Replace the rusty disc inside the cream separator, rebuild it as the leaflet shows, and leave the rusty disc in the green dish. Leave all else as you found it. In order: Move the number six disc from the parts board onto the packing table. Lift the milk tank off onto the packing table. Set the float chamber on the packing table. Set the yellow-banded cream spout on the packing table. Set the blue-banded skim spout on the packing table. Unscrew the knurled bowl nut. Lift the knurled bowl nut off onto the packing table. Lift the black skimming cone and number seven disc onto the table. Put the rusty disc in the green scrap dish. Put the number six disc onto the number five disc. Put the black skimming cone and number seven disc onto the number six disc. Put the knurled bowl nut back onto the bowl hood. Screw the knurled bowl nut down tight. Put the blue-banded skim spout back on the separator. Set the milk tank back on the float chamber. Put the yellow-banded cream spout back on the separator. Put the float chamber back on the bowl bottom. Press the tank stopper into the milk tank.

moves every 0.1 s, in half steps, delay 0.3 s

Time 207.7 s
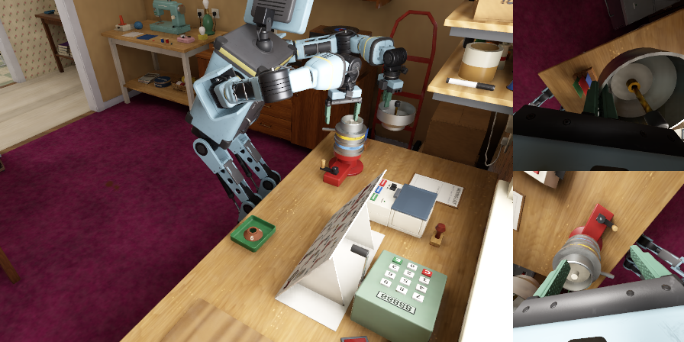C536 R573666561500600500402500481103e507611519 L635677621500600501536501407004e599626688

R430516424 L427430467
R430520424e414526467 L420444463
R431524427e413526474 L414456461
R435528429e414530478 L410470457
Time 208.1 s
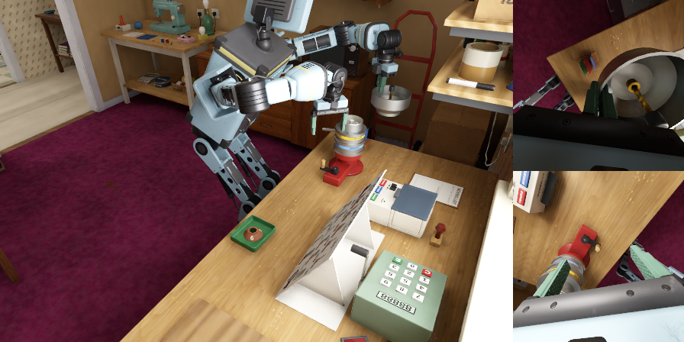C536 R558668544501600500402501481103e489615507 L623658615500600501536501407004e596617685

R438534432 L408482456
R449536446 L408498456
R467534466 L411512459
R484524482 L429518467
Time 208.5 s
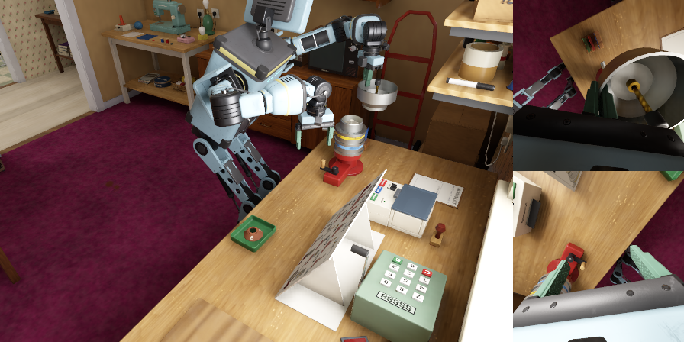C536 R543673527501600500402500481103e470621501 L604648606500600501536501407004e593611680

L454522480
L476518490
hold
hold
